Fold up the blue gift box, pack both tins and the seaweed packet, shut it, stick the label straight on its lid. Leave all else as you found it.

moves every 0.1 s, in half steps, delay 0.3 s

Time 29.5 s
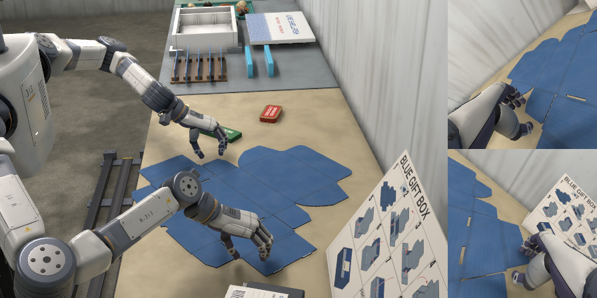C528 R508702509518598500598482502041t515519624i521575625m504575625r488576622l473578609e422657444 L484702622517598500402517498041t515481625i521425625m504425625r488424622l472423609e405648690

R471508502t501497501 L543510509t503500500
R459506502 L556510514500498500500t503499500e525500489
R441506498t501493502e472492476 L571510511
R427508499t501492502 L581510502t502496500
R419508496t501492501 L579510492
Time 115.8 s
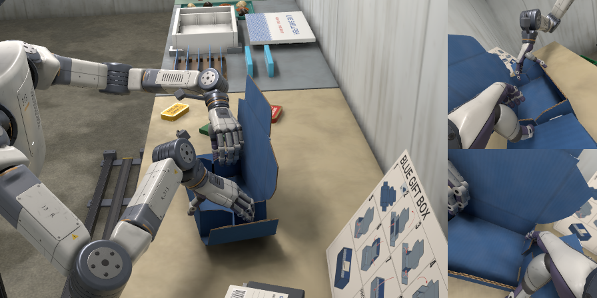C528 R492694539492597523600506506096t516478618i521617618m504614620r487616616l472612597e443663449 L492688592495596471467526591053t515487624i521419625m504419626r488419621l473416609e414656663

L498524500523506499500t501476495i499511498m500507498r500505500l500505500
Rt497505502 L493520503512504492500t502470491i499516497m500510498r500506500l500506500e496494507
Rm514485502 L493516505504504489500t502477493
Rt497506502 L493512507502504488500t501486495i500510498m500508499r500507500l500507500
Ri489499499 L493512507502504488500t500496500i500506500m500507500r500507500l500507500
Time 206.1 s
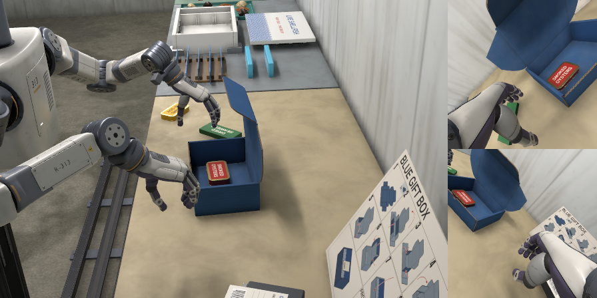C528 R470664507508600504593491536032t515523624i521571625m504571625r488571621l473573609e390622432 L473682642500600499401500513086t515504624i521402625m504403626r488402622l472402605e392663698

L469508581502514500500e426518491
L460510604500516500500e419550475
L452510625502520500500e422548470
L448510632502520500500
L449508630502522500500
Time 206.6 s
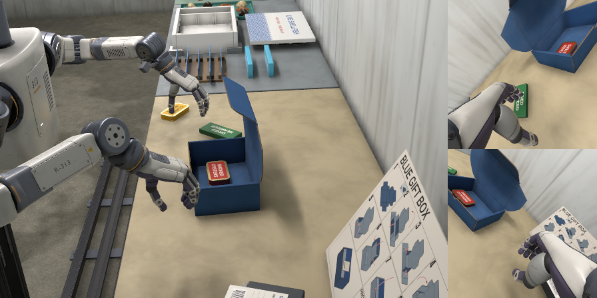C528 R470664507508600504593491536032t515523624i521571625m504571625r488571621l473573609e390622432 L464684667500600500404501528086t515504624i521402625m504403626r488402622l472402605e364651707

L452510625502522502500
L460508604502518500500
L473506570502512500500
L487502536
L496500511
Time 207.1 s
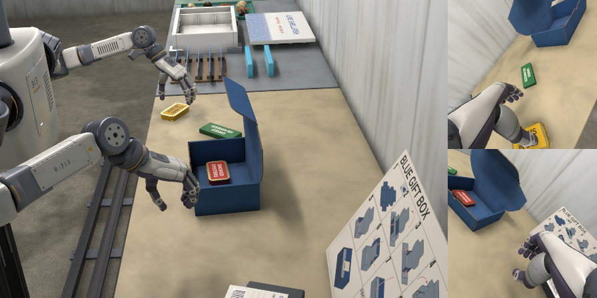C528 R470664507508600504593491536032t515523624i521571625m504571625r488571621l473573609e390622432 L452686699500600499410500544086t515504624i521402625m504403626r488402622l472402605e353657702

hold
hold
hold
L500518498500504500500
L502538498500506500500
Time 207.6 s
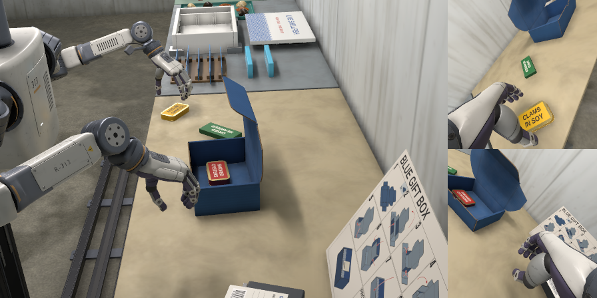C528 R470664507508600503593491536032t515523624i521571625m504571625r488571621l473573609e390622432 L449687705500600500412500548086t515504624i521402625m504403626r488402622l472402605e353657702

L503560496500506502500
L503570496500504500500t500495500i500505500m500504500r500504500l500504502
L500562498
L500546500500502500500i500505500m500504500r500504500l500504502e497508495
L500522500t500496500i500505500m500504500r500504500l500504502
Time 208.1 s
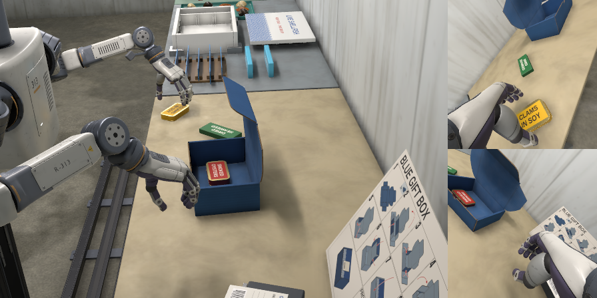C528 R470664507508600503593491536032t515523624i521571625m504571625r488571621l473573609e390622432 L450693705500600500414500550086t515504624i521402625m504403626r488402622l472402605e353659701

L500510500500500500500t500496500i500505500m500505500r500504500l500504502
Lt500496500i500505500m500505500r500504500l500504501
Lt500496500i500505500m500505500r500504500l500504501
Lt500496500i500505500m500505500r500505500l500504500
Lt500496500i500505500m500505500r500505500l499501499
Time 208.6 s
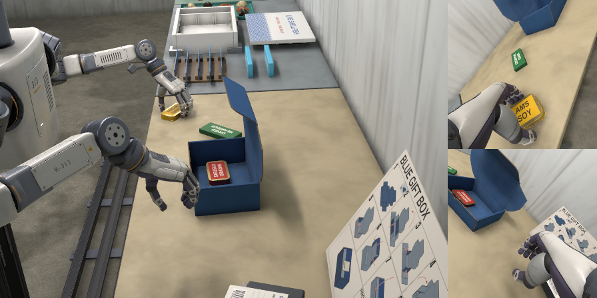C528 R470664507508600503593491536032t515523624i521571625m504571625r488571621l473573609e390623432 L450703705500600500414500551072t515497625i521411625m504409626r488409622l472408608e352661700

Lt500496500i500505500m500505500r500505500l499499499
Lt500496500i500505500m500505500r500505500l499497498
Lt500496500i500505500m500505500r500505500l499497498
Lt500501500i500499500m500505500r500505500l499496498
Li500499500m500505500r500505500l499492498
